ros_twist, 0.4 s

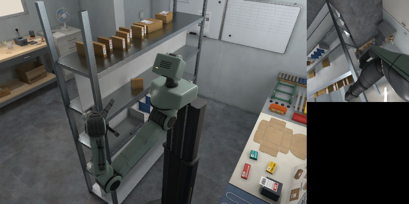R 320 -187 778, -83 -55 2, 41 -64 -65, 91, tips 20 -15 147, 27 50 77, 6 140 147, -13 45 71. Base. Camera 754 609 1440, -57 -58 -58, -72 70 1

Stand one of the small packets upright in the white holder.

twist: {linear: {x: -0.001, y: -0.001, z: 0.000}, angular: {x: 0.00, y: 0.00, z: 0.00}}
gripper: {position: 0.092}
thumb: {thumb_x: 0.000, thumb_y: 0.000, thumb_z: 0.000}
index: {index_x: 0.000, index_y: 0.000, index_z: 0.000}
middle: {middle_x: 0.000, middle_y: 0.000, middle_z: 0.000}
ring: {ring_x: 0.000, ring_y: 0.000, ring_z: 0.000}
cmd_vel: {linear: {x: -0.169, y: -0.010}, angular: {z: 0.307}}
